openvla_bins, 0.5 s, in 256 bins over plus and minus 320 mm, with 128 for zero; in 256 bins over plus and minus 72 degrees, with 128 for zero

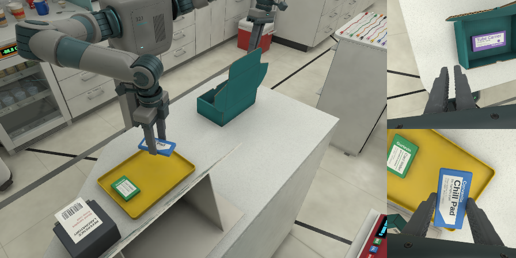R -114 47 867, 2 75 66, 36 -63 69, 54. L 244 -325 1147, -15 84 53, -69 29 -66, 11. Base. Camera 718, -2 -74 -67

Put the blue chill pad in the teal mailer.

149 95 155 126 82 87 89 128 128 128 128 128 128 22 128 128 128
